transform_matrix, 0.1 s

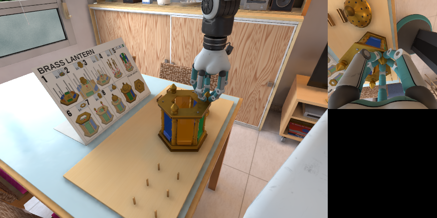R 445 -95 185, 0 0 -100, -68 73 0, 18, tips 0 -16 147, 16 -6 146, 11 14 147, -10 14 147, -16 -5 147. Camera 146 329 488, 63 -52 -58, -64 -77 -1
matrix: -0.729 -0.685 0.002 0.445 -0.685 0.729 -0.004 -0.095 0.001 -0.004 -1.000 0.185; gripper: 0.018; thumb: 0.000 -0.016 0.147; index: 0.016 -0.006 0.146; middle: 0.011 0.014 0.147; ring: -0.010 0.014 0.147; little: -0.016 -0.005 0.147

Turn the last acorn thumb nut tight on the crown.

matrix: -0.958 -0.288 -0.001 0.445 -0.288 0.958 -0.005 -0.095 0.003 -0.004 -1.000 0.186; gripper: 0.003; thumb: 0.000 -0.005 0.141; index: 0.002 -0.001 0.137; middle: 0.001 0.001 0.138; ring: 0.000 0.000 0.137; little: 0.000 0.000 0.137
